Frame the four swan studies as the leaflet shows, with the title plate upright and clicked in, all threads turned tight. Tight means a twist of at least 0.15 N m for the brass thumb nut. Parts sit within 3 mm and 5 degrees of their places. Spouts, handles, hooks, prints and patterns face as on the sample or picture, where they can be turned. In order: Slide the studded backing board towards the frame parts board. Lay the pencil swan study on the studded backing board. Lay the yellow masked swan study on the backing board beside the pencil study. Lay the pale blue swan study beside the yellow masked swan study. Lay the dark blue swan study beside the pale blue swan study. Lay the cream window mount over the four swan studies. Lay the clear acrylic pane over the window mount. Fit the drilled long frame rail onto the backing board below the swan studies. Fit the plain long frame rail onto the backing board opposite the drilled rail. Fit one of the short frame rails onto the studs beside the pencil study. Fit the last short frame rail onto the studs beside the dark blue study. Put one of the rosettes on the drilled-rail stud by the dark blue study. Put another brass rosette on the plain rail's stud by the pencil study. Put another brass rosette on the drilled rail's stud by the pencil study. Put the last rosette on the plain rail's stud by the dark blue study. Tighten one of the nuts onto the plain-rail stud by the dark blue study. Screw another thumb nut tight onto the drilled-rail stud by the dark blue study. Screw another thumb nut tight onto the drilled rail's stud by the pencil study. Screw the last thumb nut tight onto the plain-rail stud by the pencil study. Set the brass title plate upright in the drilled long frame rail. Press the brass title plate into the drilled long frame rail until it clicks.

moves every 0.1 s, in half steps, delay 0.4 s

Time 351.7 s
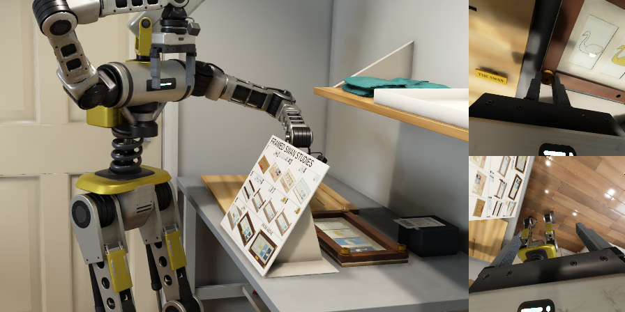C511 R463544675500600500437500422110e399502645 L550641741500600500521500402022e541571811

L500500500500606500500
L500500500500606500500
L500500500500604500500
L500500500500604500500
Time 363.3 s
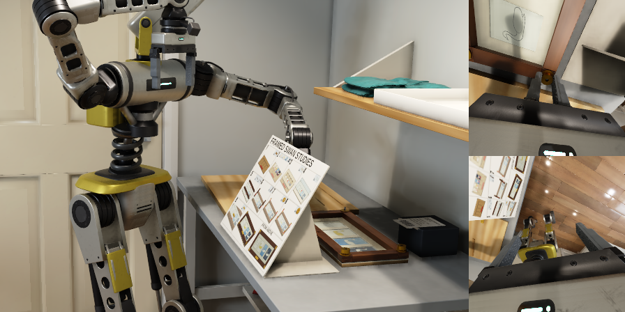C511 R463544675500600500437500422110e399502645 L550641741500600500402500479021e542568810

L500500500500606500500
L498500500500604500500
L498500500500604500500
L498500500500606500500
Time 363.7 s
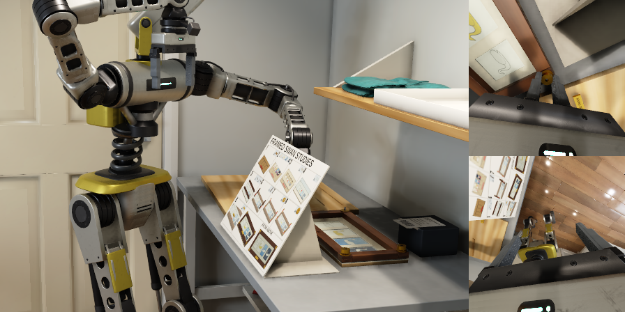C511 R463544675500600500437500422110e399502645 L550641741500600500416500554021e542566810

L500500500500606500500
L500500500500606500500
L500500500500604500500e502490498
L500500500500604500500
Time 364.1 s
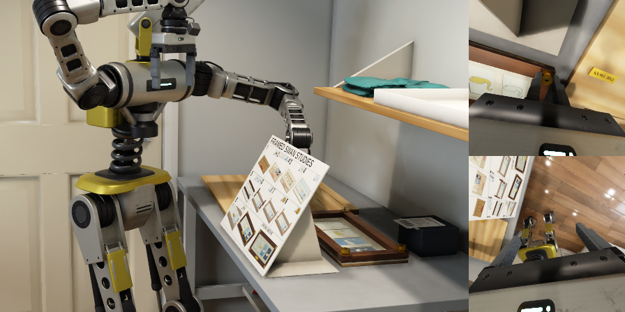C511 R463544675500600500437500422110e399502645 L550641741500600500478500598020e543565810

L500500500500606500500
L500500500500598500500
L500500500500562500500
L500500500500516500510
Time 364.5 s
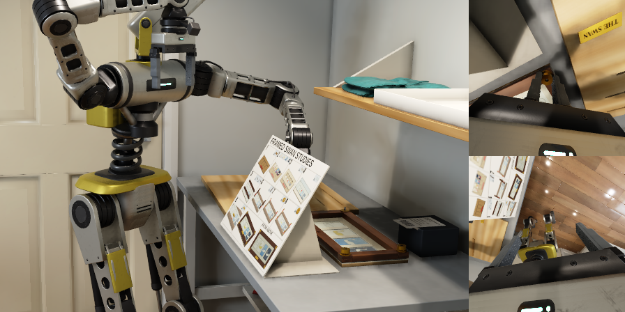C511 R463544675500600500437500422110e399502645 L550641741500600500554500584020e543563809

L500500500500460500500
L500500500500416500500
L500500500500398500500e500500500
L500500500500396500500
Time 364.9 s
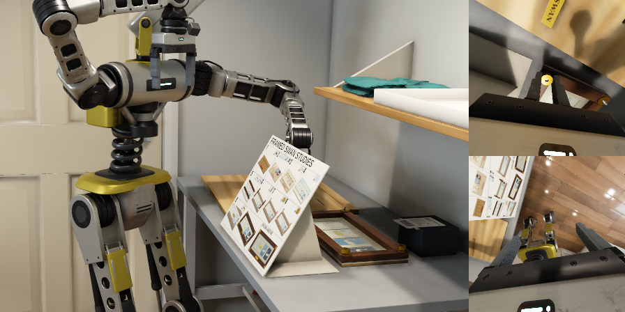C511 R463544675500600500437500422110e399502645 L550641741499600500591500543020e544562809

L500500500500394500500
L500500500500394500500
L500500500500396500500
L500500500500396500500
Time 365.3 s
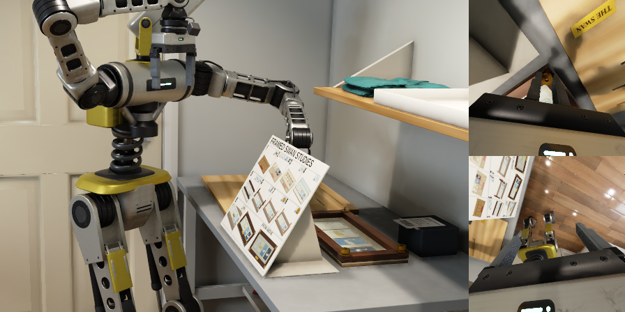C511 R463544675500600500437500422110e399502645 L550641741500600500551500586020e543563809

L500500500500394500500
L500500500500394500500
L500500500500394500500e500500500
L500500500500396500500
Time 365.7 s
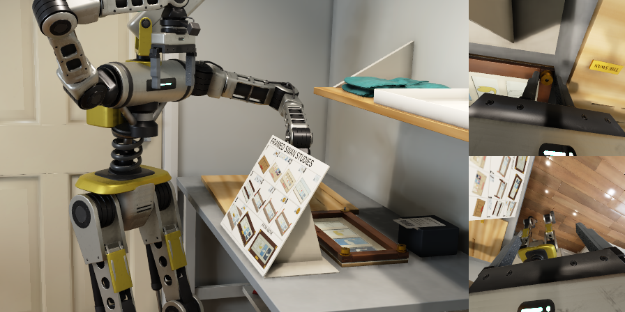C511 R463544675500600500437500422110e399502645 L550641741500600500475500597030e543564810

L500500500500396500500
L500500500500394500500
L500500500500394500500
L500500500500396500500
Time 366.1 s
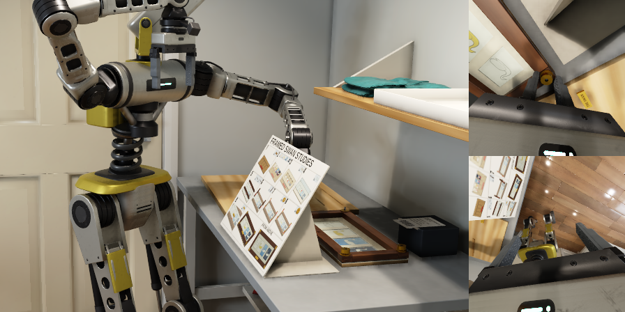C511 R463544675500600500437500422110e399502645 L550641741500600500414500550030e543566810

L500500500500396500500
L500500500500394500500
L500500500500394500500e500500502
L500500500500396500500
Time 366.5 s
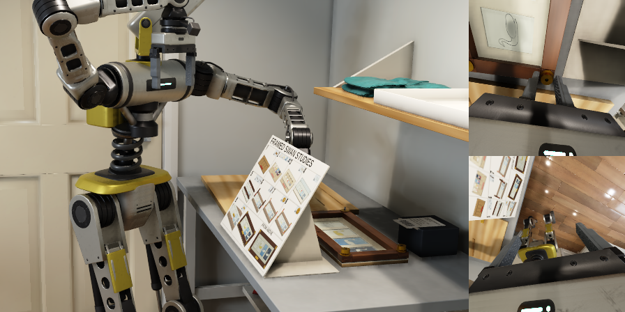C511 R463544675500600500437500422110e399502645 L550641741500600500403500475030e542567810

L500500500500396500500
L500502500500394500500
L500500500500394500500
L500500500500402500500
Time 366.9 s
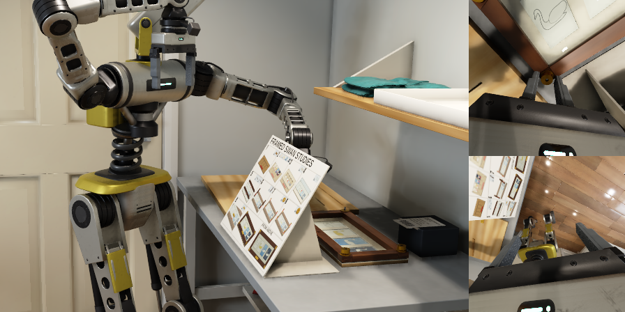C511 R463544675500600500437500422110e399502645 L550641741500600500450500414030e542569811

L500500500500440500500
L500500500500478500500
hold
hold
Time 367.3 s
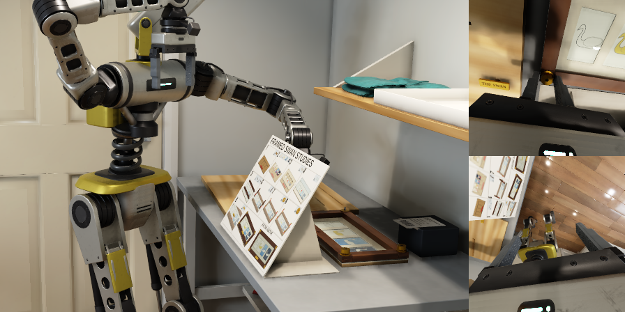C511 R463544675500600500437500422110e399502645 L550641741500600500525500403030e541570811

L500500500500544500481
L500500500500588500500
L500500500500604500500
L500500500500604500500e505486497
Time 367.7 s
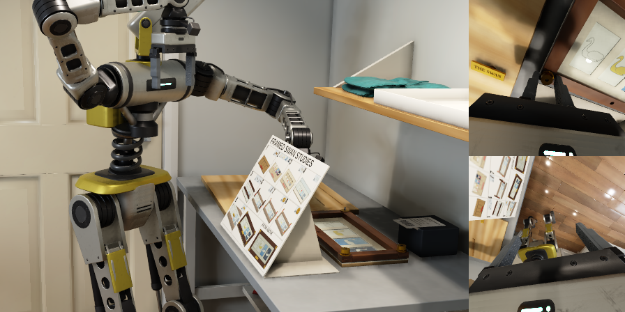C511 R463544675500600500437500422110e399502645 L550641741500600500542500409030e541571811

L500500500500606500500
L500500500500606500500
L500500500500606500500
L500500500500604500500
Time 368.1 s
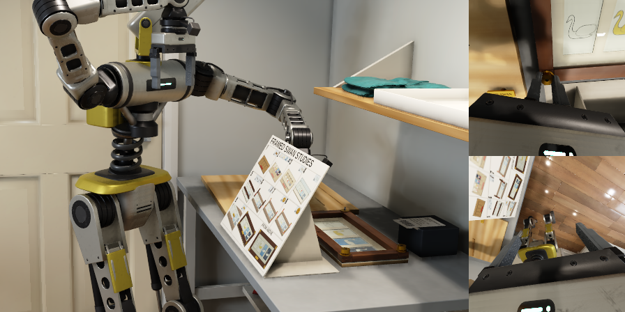C511 R463544675500600500437500422110e399502645 L550641741500600500483500402020e541570811

L500500500500604500500
L500500500500606500500
L500500500500606500500
L500500500500606500500
